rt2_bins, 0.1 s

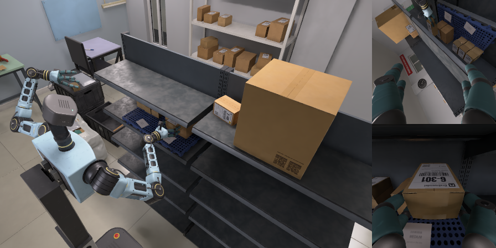R 643 -93 182, 99 0 -14, 0 -100 0, 82, tips 18 -49 131, 19 50 132, -19 50 132, -19 -49 131. L 362 436 443, 71 -66 -25, 24 56 -79, 112, tips 18 66 131, 19 -66 131, -19 -66 131, -19 66 131. Base. Camera -166 -858 1161, 59 48 -65, 64 -77 1

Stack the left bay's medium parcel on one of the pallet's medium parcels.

0 143 127 128 128 128 128 101 128 128 128 128 128 128 128 128 128 128 128 128 128 128 128 128 128 128 0 128 128 128 128 128 128 128 128 128 128 128 128 128 128 128
